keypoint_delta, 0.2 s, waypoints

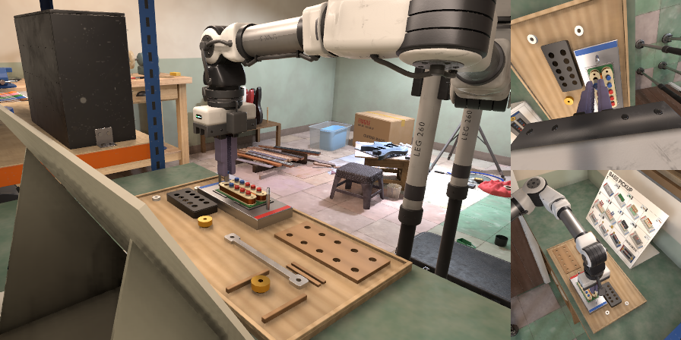R -53 238 703, 0 100 0, 77 0 64, 8. Camera 316, 0 32 95, 100 -1 0

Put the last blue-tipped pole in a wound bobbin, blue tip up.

R500504500506499504494499494
